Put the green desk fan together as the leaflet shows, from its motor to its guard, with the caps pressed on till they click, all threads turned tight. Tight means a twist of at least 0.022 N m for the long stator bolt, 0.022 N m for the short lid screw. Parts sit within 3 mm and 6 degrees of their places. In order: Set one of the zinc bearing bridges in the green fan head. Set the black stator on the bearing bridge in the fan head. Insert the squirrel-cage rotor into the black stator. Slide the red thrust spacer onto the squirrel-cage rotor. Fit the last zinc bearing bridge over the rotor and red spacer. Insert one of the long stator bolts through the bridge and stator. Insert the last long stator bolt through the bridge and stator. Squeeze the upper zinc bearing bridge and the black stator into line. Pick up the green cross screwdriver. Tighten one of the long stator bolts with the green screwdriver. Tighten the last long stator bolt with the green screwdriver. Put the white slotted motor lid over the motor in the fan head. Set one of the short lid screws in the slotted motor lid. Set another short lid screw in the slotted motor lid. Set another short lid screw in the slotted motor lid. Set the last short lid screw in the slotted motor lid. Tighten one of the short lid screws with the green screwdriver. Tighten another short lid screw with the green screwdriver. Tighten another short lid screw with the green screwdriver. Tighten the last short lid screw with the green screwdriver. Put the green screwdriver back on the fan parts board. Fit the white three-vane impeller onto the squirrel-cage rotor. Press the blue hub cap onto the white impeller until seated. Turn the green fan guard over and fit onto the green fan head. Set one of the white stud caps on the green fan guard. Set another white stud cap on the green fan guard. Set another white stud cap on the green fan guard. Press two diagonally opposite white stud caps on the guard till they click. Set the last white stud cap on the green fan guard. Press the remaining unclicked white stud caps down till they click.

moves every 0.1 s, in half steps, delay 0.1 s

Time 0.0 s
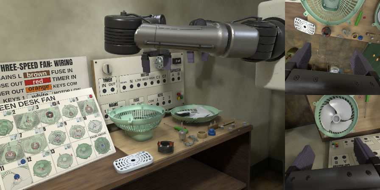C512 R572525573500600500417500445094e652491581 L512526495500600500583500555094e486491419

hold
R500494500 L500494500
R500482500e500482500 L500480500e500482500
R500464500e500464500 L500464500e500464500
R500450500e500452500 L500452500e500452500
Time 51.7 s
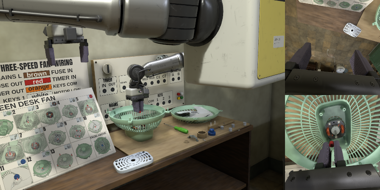C512 R487576522501600500417500444011e566513529 L441509438500600500578500562094e421475360

hold
R500502500
hold
hold
hold
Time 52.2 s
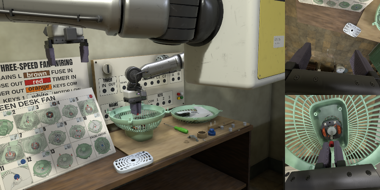C512 R486577522500600500417500444011e566513529 L441509438500600500578500562094e421475360

R502512501500510500500
R503522500500516500500
R503520500500512500500
R500508500
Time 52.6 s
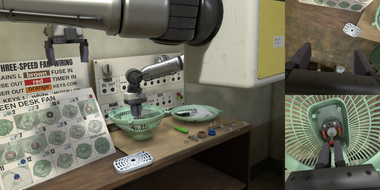C512 R487580522500600500413500450011e566515529 L441509438500600500578500562094e421475360

hold
R500500500
hold
hold
R500506500
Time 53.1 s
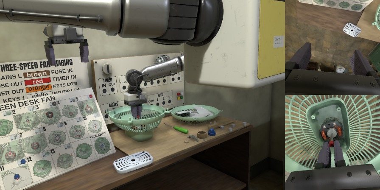C512 R487580522500600500413500450011e566515528 L441509438500600500578500562094e421475360

R500510500
R500510500
hold
hold
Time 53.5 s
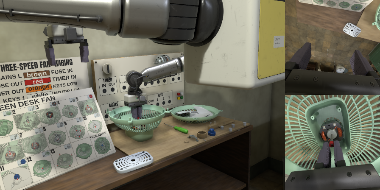C512 R487582522500600500413500450011e566516528 L441509438500600500578500562094e421475360

hold
R500524500
R500546500
R501548498
R498530499
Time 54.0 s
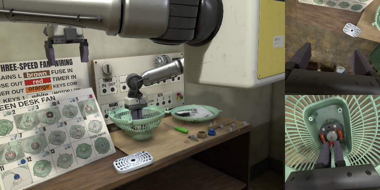C512 R487588522500600500413500450011e565520526 L441509438500600500578500562094e421475360

R500516500
hold
hold
hold
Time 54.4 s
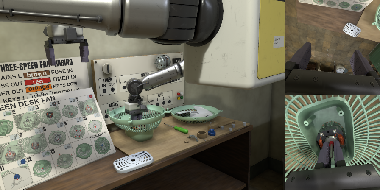C512 R487591521500600500413500450011e565521526 L441509438500600500578500562094e421475360

R499498502500500500504
hold
R500500500
hold
hold
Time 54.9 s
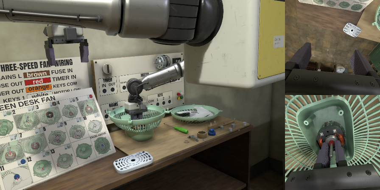C512 R487591522500600500413500450015e565520526 L441509438500600500578500562094e421475360

hold
R500498500
R500488500
R500476500
R499460502
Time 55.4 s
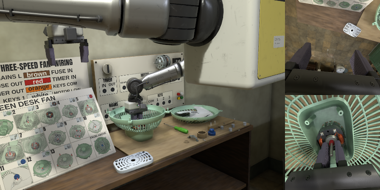C512 R487588521500600500413500450015e565519526 L441509438500600500578500562094e421475360

R502450501
R500448500
R500456500
R498472499
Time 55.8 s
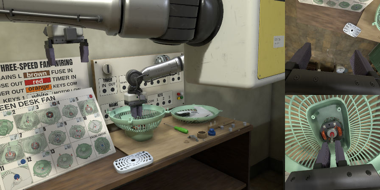C512 R487578522500600500413500450015e566514529 L441509438500600500578500562094e421475360

R500486500
hold
hold
hold
R523486493500500500504
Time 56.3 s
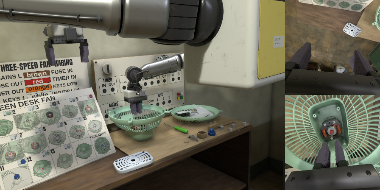C512 R487576522500600500413500450015e566513529 L441509438500600500578500562094e421475360

R549472483500500500511
R574460477
R584458472500500500509
R590462470500498500500
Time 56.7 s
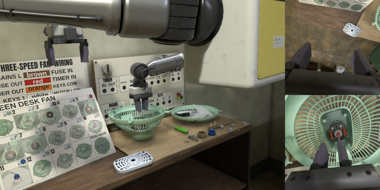C512 R498570518500600500413500450029e579510535 L441509438500600500578500562094e421475360

R594474468498496499500
R599488466498494499500
R600500464498492499500
R597518464498490499500
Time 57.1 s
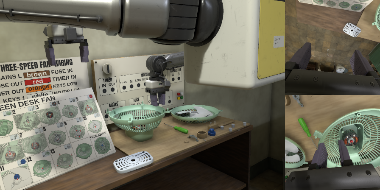C512 R518566511500600500415500447029e596508539 L441509438500600500578500562094e421475360

R592536468
R581556472500496500500
R571570475
R564580477
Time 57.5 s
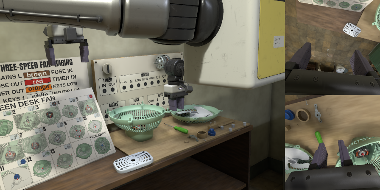C512 R536574505499600500417500444029e610513538 L441509438500600500578500562094e421475360

R557578479
R546564483
R531544489
R517524495
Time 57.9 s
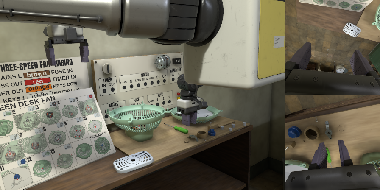C512 R547589501500600500417500444029e618519535 L441509438500600500578500562094e421475360

R507510498
hold
hold
hold
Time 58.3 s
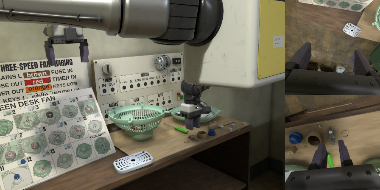C512 R548591500500600500417500444029e618520535 L441509438500600500578500562094e421475360

R502524501
R502546501
R503554500
R500546500
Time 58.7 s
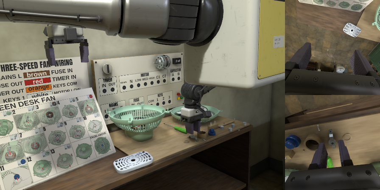C512 R549599501500600500417500444029e618523533 L441509438500600500578500562094e421475360

R499528502
hold
hold
R500498500500500500494
hold
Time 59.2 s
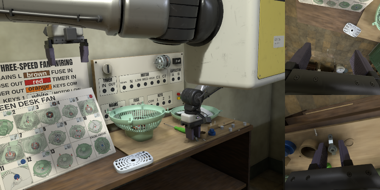C512 R549602501500600500417500444029e617525533 L441509438500600500578500562094e421475360

hold
R500500500500500500494
hold
R500500500500500500494
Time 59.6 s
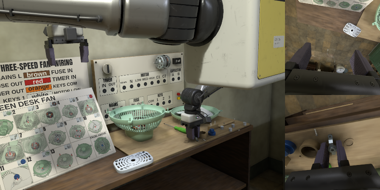C512 R549602501500600500417500444020e617525533 L441509438500600500578500562094e421475360

hold
R500500500500500500494
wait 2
R490470503
R481438508
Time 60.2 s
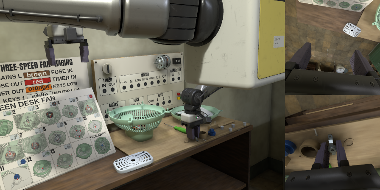C512 R549602501500600500417500444020e617524533 L441509438500600500578500562094e421475360

R469414514e481456521
R460406515
R456402514
R455402515
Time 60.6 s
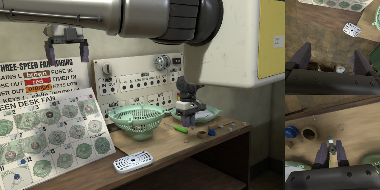C512 R542584503500600500417500444020e612515537 L441509438500600500578500562094e421475360

R452402516
R445408518
R430426524
R414448529
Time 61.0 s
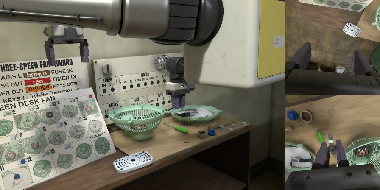C512 R531564507500600500417500444020e603506540 L441510438500600500578500562094e421475360

R403474533
R399498535500502500500
R401522534
R406542532
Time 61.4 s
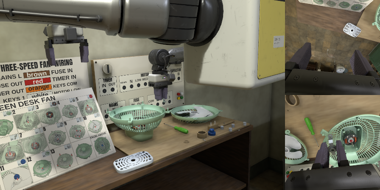C512 R511560514501600499417500444020e586506538 L441509438500600500578500562094e421475360

R414562529
R422572528
R439564523
R456550516
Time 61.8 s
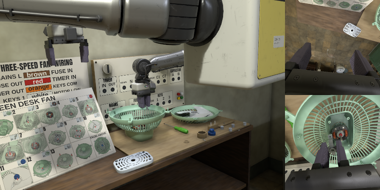C512 R493572520501600499417500444020e571512532 L441509438500600500578500562094e421475360

R477530510
R491516505
R496506502
hold
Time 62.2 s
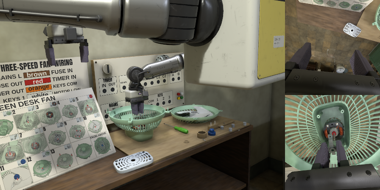C512 R488577521500600500417500444020e568514530 L441509438500600500578500562094e421475360

hold
hold
hold
R501506496
R501512493
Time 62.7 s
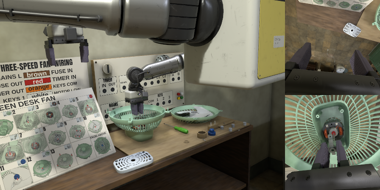C512 R488577521500600500417500444020e568514530 L441509438500600500578500562094e421475360

R500518490499498502500
R501520493
R501514496
R501508498
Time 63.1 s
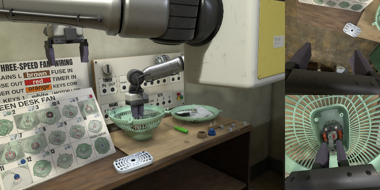C512 R488581520499600499417499444020e568516529 L441509438500600500578500562094e421475360

R500502500
hold
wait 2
R498500499501500498500
hold
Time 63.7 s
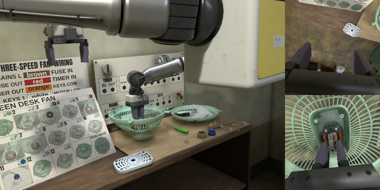C512 R488581519499600499417499444020e567516529 L441509438500600500578500562094e421475360

hold
hold
hold
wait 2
R500506500
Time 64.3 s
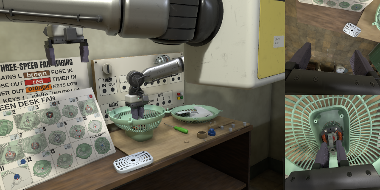C512 R488581519500600500417500444020e567516529 L441509438500600500578500562094e421475360

R500510500
R500508500
hold
hold
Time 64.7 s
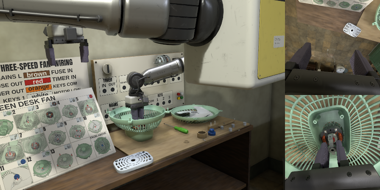C512 R488583519500600500417500444020e567517528 L441509438500600500578500562094e421475360

R500516500
R500530500
R501532498
R500524500
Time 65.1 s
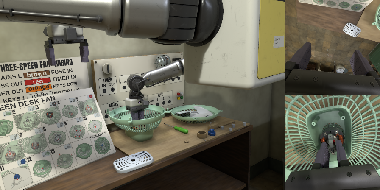C512 R488587519500600500417500444020e566519527 L441509438500600500578500562094e421475360

R500516500
R500508500
hold
hold
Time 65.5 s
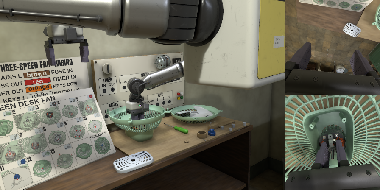C512 R488590519500600500417500444020e566520527 L441509438500600500578500562094e421475360

R500504500
R500508500
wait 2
R500502500500500500510
R500502500500500500505
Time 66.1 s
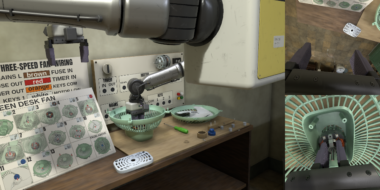C512 R488590519500600500417500444020e566520526 L441509438500600500578500562094e421475360

hold
hold
hold
hold
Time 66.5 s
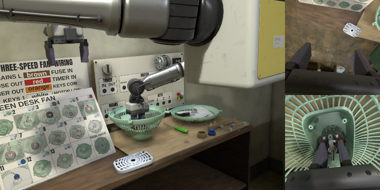C512 R488591519500600500417500444025e566521526 L441509438500600500578500562094e421475360

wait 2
R500498500
R500488500
R500476500
R500462500
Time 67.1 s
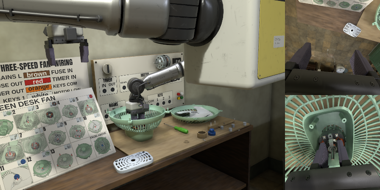C512 R488588519500600500417500444025e566519527 L441509438500600500578500562094e421475360

R500452500
R500450500
R499454502
R500472500
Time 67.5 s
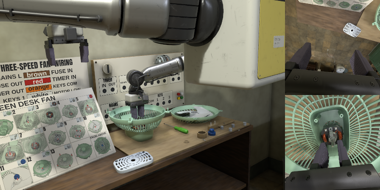C512 R488578519500600500417500444025e567514529 L441509438500600500578500562094e421475360

R500486500
hold
hold
hold
R529494502500510500500
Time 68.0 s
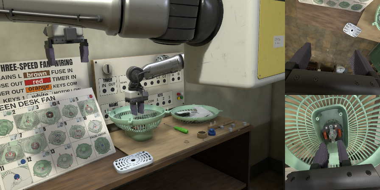C512 R488577519500600500417500444025e567513530 L441509438500600500578500562094e421475360

R561484507500520500496
R588478514500528500500
R600476515500530500493
R604478513500534500500
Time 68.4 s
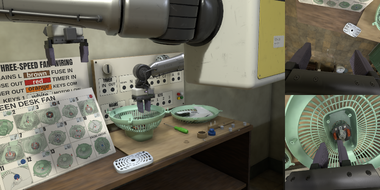C512 R501573521500600500410500457020e583511536 L441509438500600500578500562094e421475360

R607482513498538499500
R607488513498556499500
R604492513500576500500
R603496512500586500500
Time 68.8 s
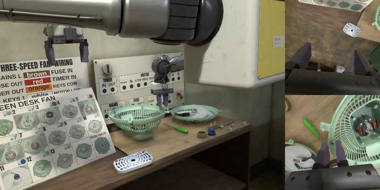C512 R524570524500600500400500490018e606510539 L441509438500600500578500562094e421475359

R604500513498586499500
R603504515498586499500
R601510514498584499500
R600516513500572500500e597486477
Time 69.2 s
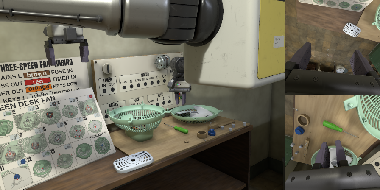C512 R545570527500600500414500550018e628509536 L441509438500600500578500562094e421475359

R600526513501556498500e592484474
R598536514501536498500e588484470
R597544513500520500500
R593552512500512500500
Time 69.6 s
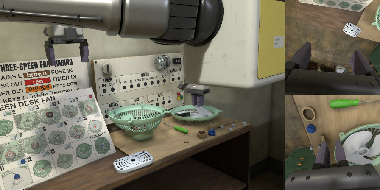C512 R566576530500600500437500578018e647506530 L441509438500600500578500562094e421475359

R588552511498510499500
R569542509500508500500
R548528507500506500500
R525516504500504500500
